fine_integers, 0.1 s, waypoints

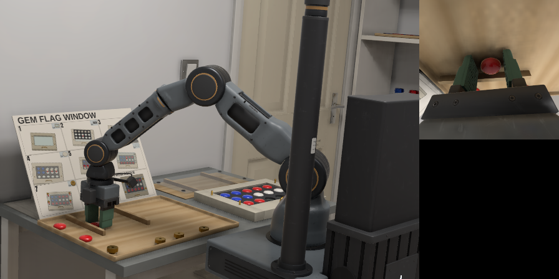R 502 287 20, 0 0 -100, -99 -16 0, 43. Base. Camera -876 1196 561, 72 -67 -18, -67 -74 7
50162,28662,2007,23919,-20333,-29,4298,0,0,0

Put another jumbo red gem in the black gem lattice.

50143,28608,2087,23947,-20343,45,2698,6,1,5
